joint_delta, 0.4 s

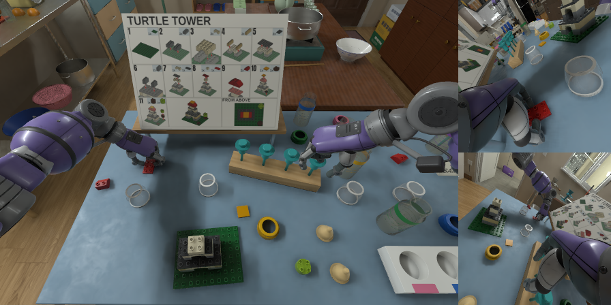R joints 56 66 -35 119 90 -66 -32, 412 -199 927, 0 0 -100, 34 94 0, 26, tips 16 19 124, 15 75 125, 7 43 74, -10 40 66. L joints 74 36 -51 48 95 -78 -96, 536 257 763, 1 1 -100, 3 100 1, 15, tips 17 -25 106, 17 -68 108, 6 -43 71, -10 -41 63. Torso joints 438. Base. Head 0 52. Camera 159 0 1314, 61 0 -79, 0 -100 0

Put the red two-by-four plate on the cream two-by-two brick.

R500500500501500500500501t500500500i500500500m500500500r500500499 L474572490639523513571485t500492498i501507497m500500498r500500498 E499499
